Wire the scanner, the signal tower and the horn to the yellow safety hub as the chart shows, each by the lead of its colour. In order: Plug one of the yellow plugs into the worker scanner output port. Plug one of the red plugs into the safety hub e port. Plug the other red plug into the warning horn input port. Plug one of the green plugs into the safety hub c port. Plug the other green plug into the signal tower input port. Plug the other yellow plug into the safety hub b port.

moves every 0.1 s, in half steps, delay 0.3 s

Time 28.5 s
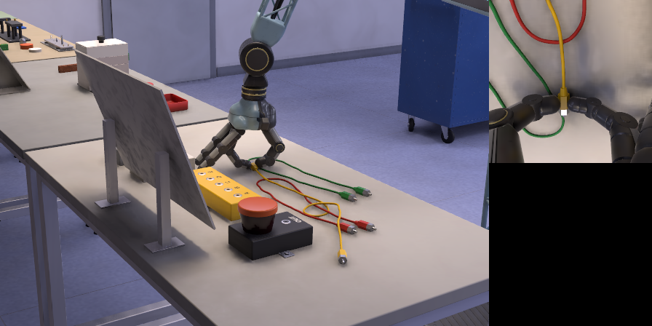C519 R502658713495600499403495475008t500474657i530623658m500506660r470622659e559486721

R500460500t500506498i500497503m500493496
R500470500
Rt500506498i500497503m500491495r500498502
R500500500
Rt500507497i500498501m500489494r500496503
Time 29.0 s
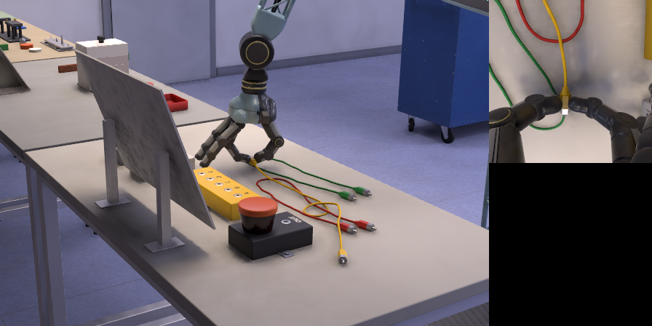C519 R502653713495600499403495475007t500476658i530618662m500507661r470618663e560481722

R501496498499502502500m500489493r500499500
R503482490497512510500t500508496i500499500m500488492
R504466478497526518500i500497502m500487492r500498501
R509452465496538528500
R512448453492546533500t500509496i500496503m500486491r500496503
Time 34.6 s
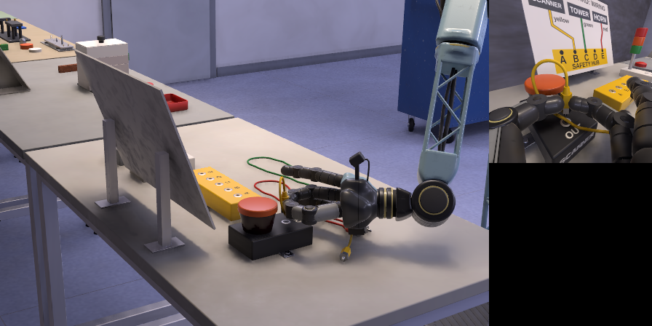C519 R519640611401505515515500599005t500479659i530594677m500507663r470594676e615543664

R500512500
R500512500
hold
hold
hold
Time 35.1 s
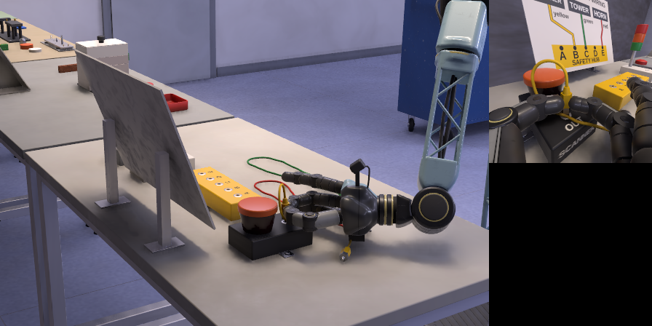C519 R520644611401505515515500599005t500479659i530594677m500507663r470594676e615547665

hold
Re488506507
Re478508512
Re475508513
R499508502
R499512502
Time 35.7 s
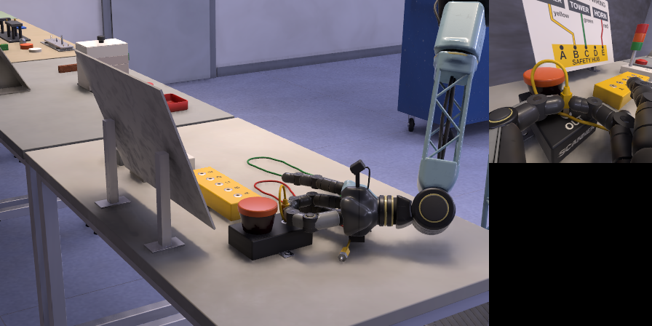C519 R520644611401505515515500599005t500479659i530594677m500507663r470594676e614548665

R499516502
R500522500
R500522500
hold
hold
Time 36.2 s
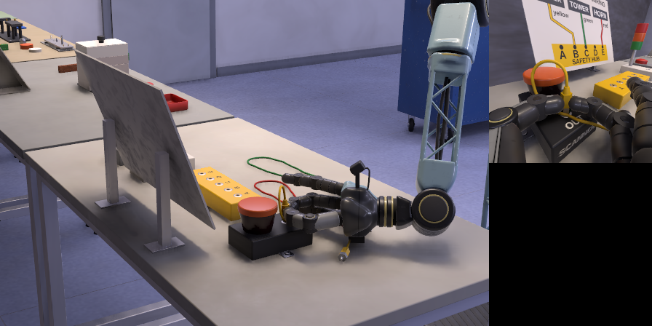C519 R520644611401505515515500599005t500479659i530594677m500507663r470594677e611549667

R498506501
R498500501
R498498501
hold
hold
Rt500519490i500503498m500472478r500503498
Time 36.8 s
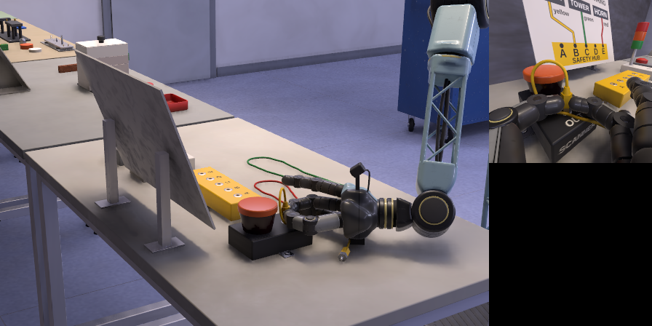C519 R520645611401505515515500599005t500479659i530594677m500507663r470594677e611549667

R498502501t500509495i500514492m500489488r500515492
Rt500499498i500522487m500510496r500522488
Rt500494499i500523486m500517497r500520488
R499502502t500493500i500519487m500518499r500519486
Rt500493501m500513501r500512490
Rt500495501m500504501r500513489
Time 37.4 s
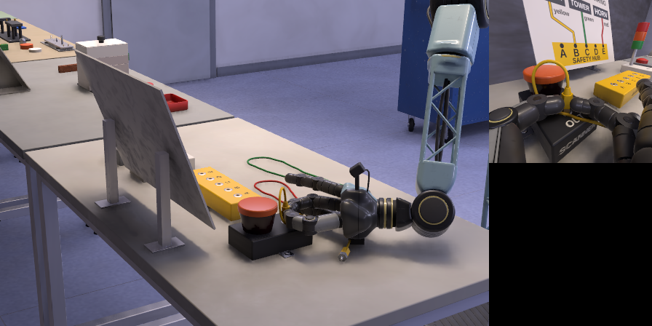C519 R519645611401505515515500599009t500479658i530610668m500511659r470611668e611550667

R504498499t500496500i500502498r500512488
R522494496
R541486496
R549470502497504491500t500501501i500503497r500502498
R548454513495508482500t500502500r500496504
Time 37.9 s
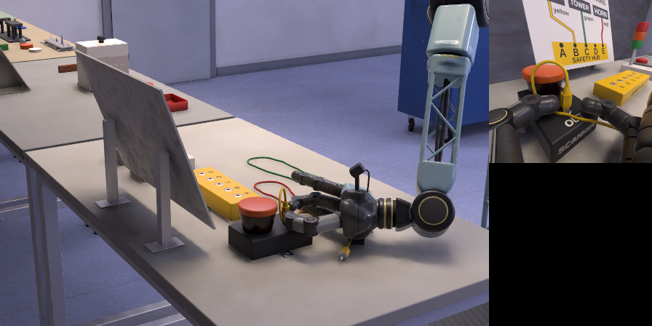C519 R520645611401505515515500599030t500471658i530623659m500525660r470628653e611550667

R547442518492512470500r500494506e448370512
R547440523489514461500t500502500
R542436519486518456500e414372549
R540438519486520450500r500498502e417380559
R535446517483522445500
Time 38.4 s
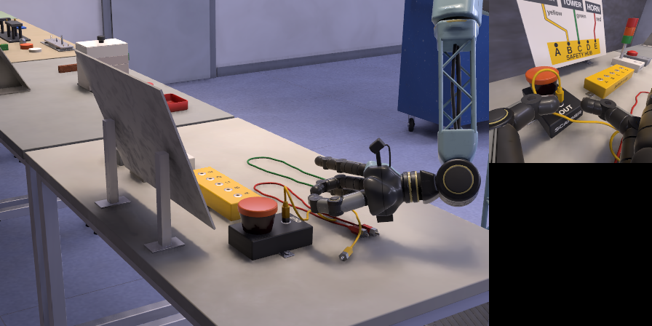C519 R533636613404521519520501598029t500472658i530622659m500525660r470627654e609530665

R529454515481522444500
R523464513482522442500
R517474512480522442500
R514482510480522444500
R512492510480522444500
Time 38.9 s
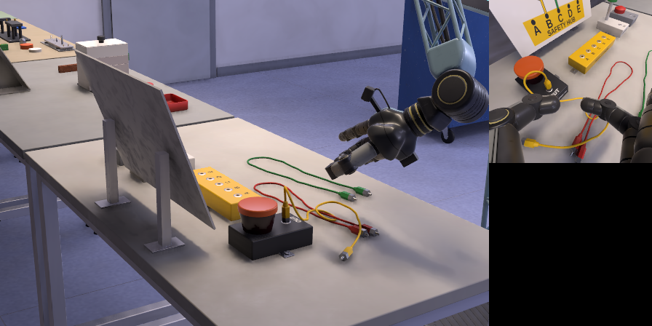C519 R544623617427563527537503593028t500473658i530622659m500525660r470625657e589500679

R508504509478520443500
R505518510476520442500
R505540510477520445500
R508570509478518447500
R506586506481516459500
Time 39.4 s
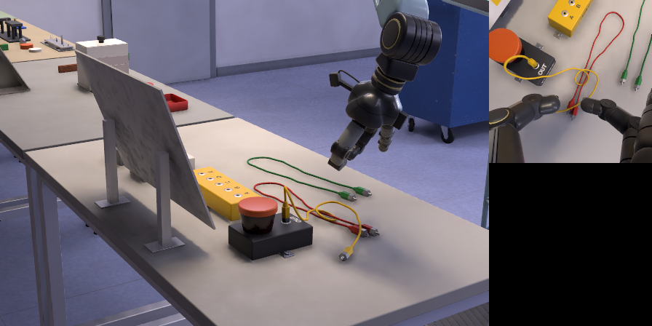C519 R548622619470593522553497585028t500473658i530622659m500525660r470625657e571493699

R505578506487510473500
R505554504491504487500
R504528501
R501508502
hold
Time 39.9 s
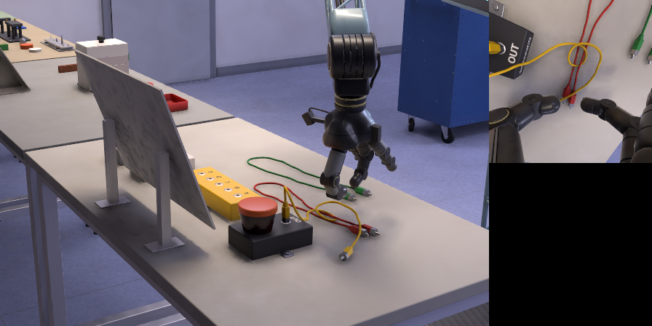C519 R551638620505599510561489578028t500473658i530622659m500525660r470625657e558511714

hold
R513508498498490501500
R527520494495476503500
R547532489493464504500
R558540486493460504500
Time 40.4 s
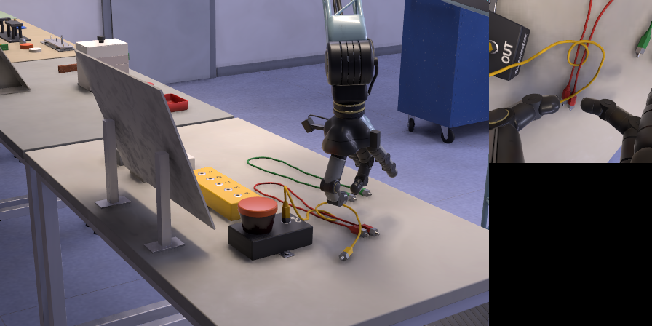C519 R551641621506599508561490579028t500473658i530622659m500525660r470625657e557514715

R554542487493466504500
R538534491495476503500
R520520496
R506506500498496499500
hold
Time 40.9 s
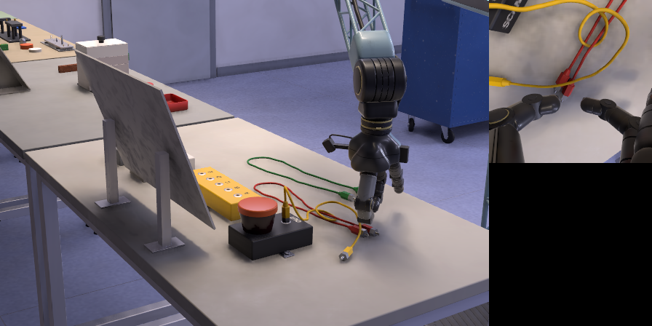C519 R563650618501600503535497593028t500473658i530622659m500525660r470625657e558516712

hold
R498514499
R496528499
R498530501
R499518502
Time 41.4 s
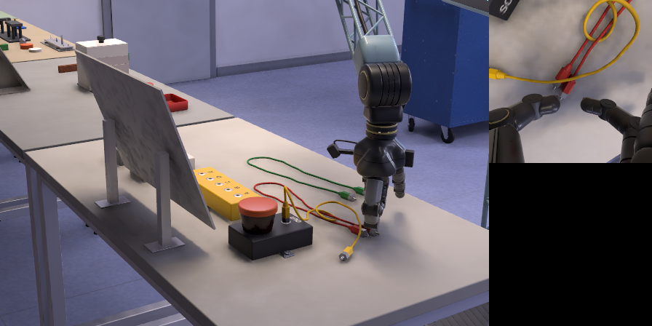C519 R565651617501600502532498595028t500473658i530622659m500525660r470625657e558517712

R506508508
R507506517
R510506524500504500500
R515504527500508500500
R520502529500512500500
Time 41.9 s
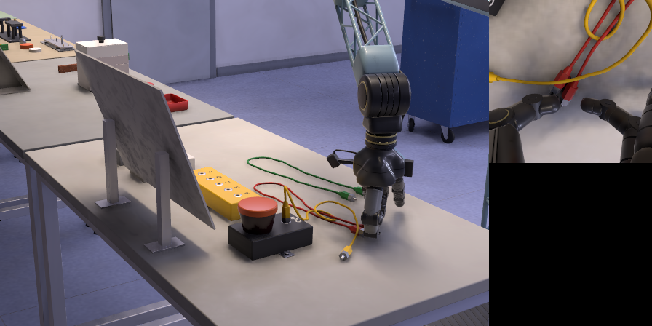C519 R565657618501600502532498595028t500473658i530622659m500525660r470625657e559521711

R522502530500514500500
R521500534500514500500
R521500534501514498500
R518500529502512499500
R514500521502510501500
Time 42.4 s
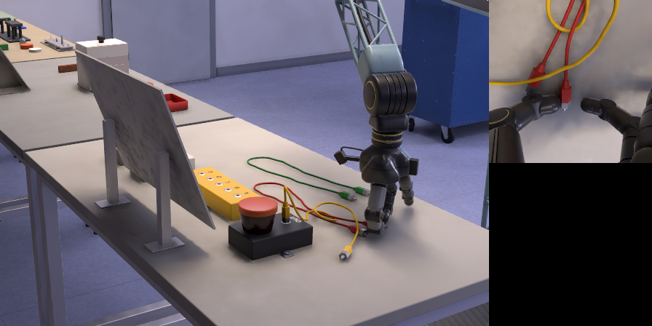C519 R570658625501600502541498591028t500473658i530622659m500525660r470625657e557518714

R509500511500506500500
hold
R501500502
hold
hold
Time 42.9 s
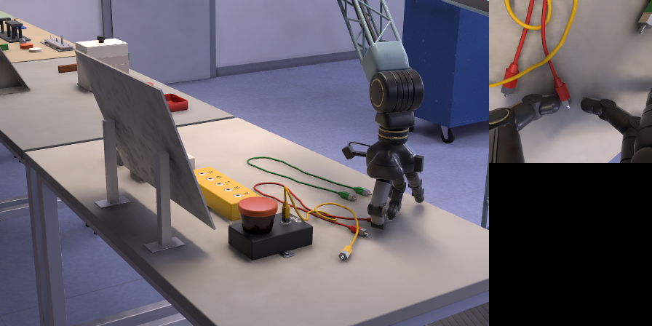C519 R573658631501600502549498587028t500473658i530622659m500525660r470625657e556514716

hold
hold
hold
hold
hold
R494502498500492500500
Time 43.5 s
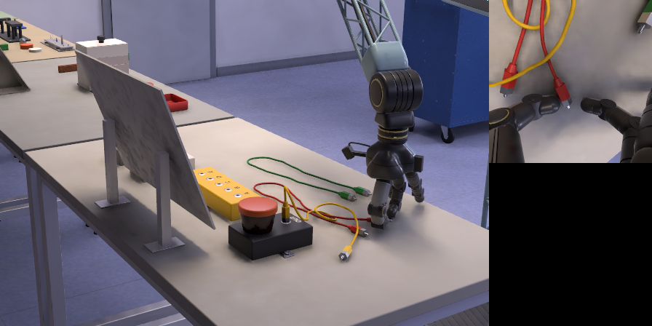C519 R573658631501600502548497587028t500473658i530622659m500525660r470625657e556514717

R488504498502482499500
R484508499502472499500
R482508499502466499500
R484504499504470499500
R487500500504478499500
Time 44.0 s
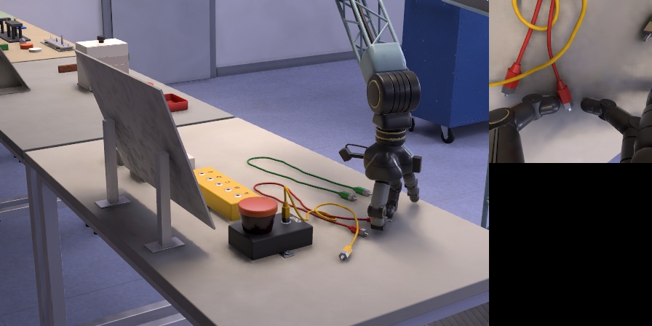C519 R572658631502600503541496591028t500474657i530622659m500525660r470625657e556515717

R492504500t500498502
R496512501t500497502
R499514502500500500500
Rt500496503
Rt500496504
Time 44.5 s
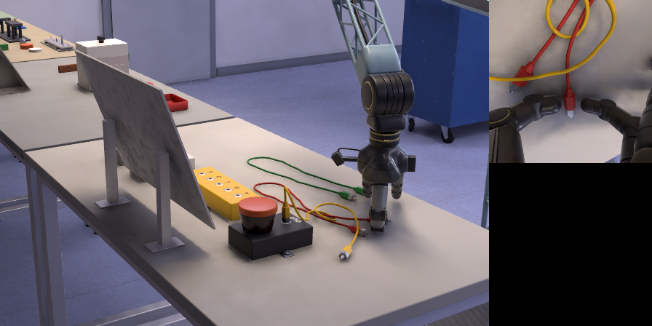C519 R569658630501600505522495597026t500475656i530622659m500525660r470625657e556518717

Rt500495505
R499510502t500498504i500503498m500499501
R499504502t500502502m500496500
R501496502t500503502m500495500
R501496502m500495500
Rt500503500m500495500
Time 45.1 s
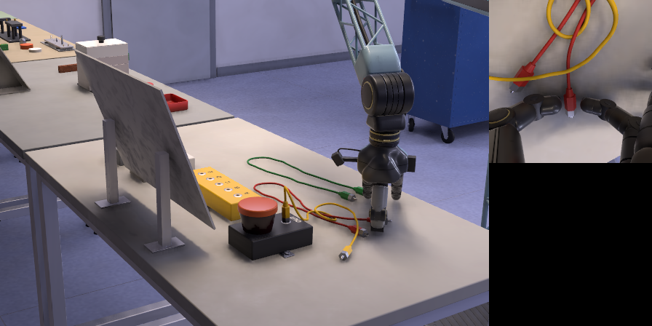C519 R569659630501600504522496598025t500476656i530623658m500524660r470625657e555518717

Rt500503500m500495500
Rt500503500m500495500
Rt500504500m500495500
R499498502t500499500m500499500
Rt500502498i500498502m500496497r500498502
